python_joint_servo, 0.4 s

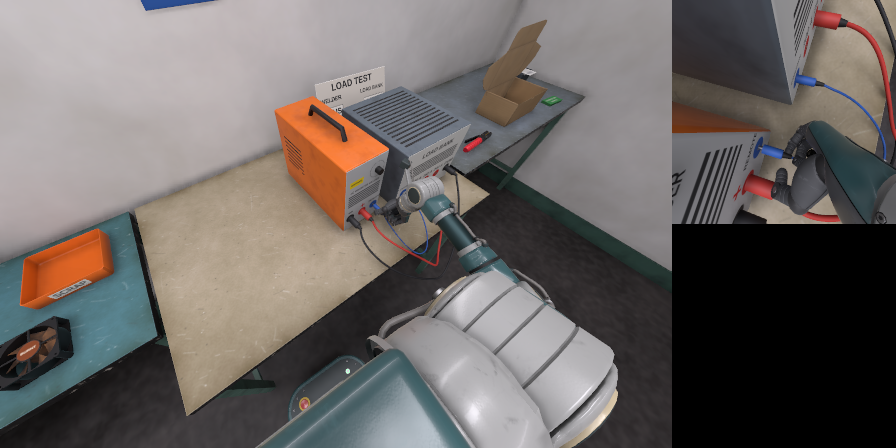R joints -14 42 20 101 49 -74 98, 441 -418 54, 45 60 -66, 5 -75 -66, 9, tips 18 30 106, 17 66 107, 6 43 75, -10 41 64, -22 39 58. Torso joints 767. Base. Head -32 55. Camera 112 -44 678, 49 -31 -82, -53 -85 0
arm.servo_j([-0.245, 0.732, 0.341, 1.759, 0.848, -1.296, 1.704])
arm.gripper.move(0.009)
arm.move_thumb(0.018, 0.030, 0.106)
arm.move_index(0.017, 0.066, 0.107)
arm.move_middle(0.006, 0.043, 0.075)
arm.move_ring(-0.010, 0.041, 0.064)
arm.move_little(-0.022, 0.039, 0.058)
torso.move(0.767)
base.move(0.000, 0.000, 0.000)
head.move(-0.562, 0.954)

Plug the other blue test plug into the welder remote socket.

arm.servo_j([-0.226, 0.737, 0.334, 1.737, 0.863, -1.301, 1.697])
arm.move_thumb(0.018, 0.030, 0.107)
arm.move_index(0.018, 0.063, 0.107)
arm.move_middle(0.006, 0.044, 0.078)
arm.move_ring(-0.010, 0.040, 0.066)
arm.move_little(-0.021, 0.039, 0.059)
